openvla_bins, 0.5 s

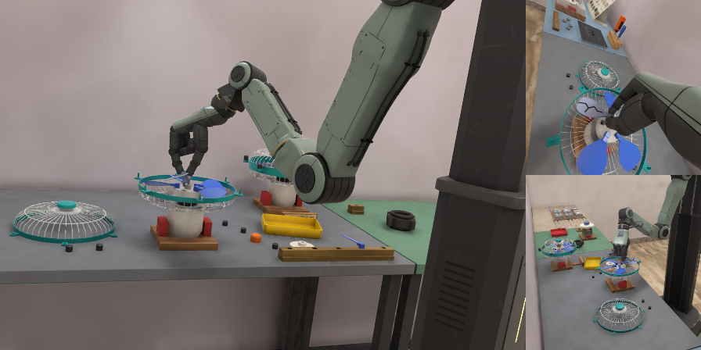R -187 -16 1366, -13 98 14, -94 -17 31, 0, tips 20 44 148, 22 69 150, 8 54 76, -14 50 68. Base. Camera 466, 12 -97 -20

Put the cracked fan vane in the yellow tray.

134 111 127 129 139 131 0 128 128 128 128 128 128 128 128 128 128 129 128 128 128 128
